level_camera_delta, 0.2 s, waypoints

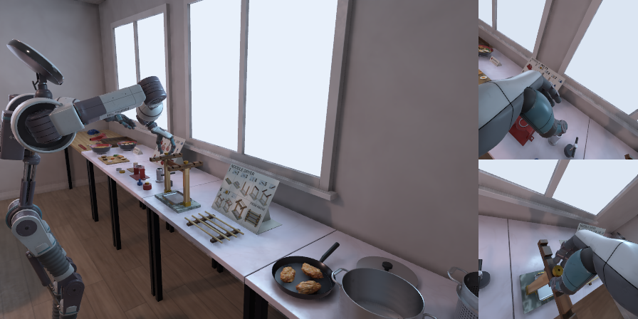R -464 467 1916, 1 100 -1, 100 -1 -2, 35, tips 21 30 153, 34 85 155, 9 85 155. L -762 347 2153, 81 58 -8, -9 0 -100, 47, tips 21 -24 153, 30 -91 155, 6 -91 154. Base. Camera 1577, 1 26 97, 100 -3 0

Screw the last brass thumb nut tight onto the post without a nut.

R501500498501440500499t500500500i500500500m500500500 L500500500500500500499t500500500m500500500 B500500500
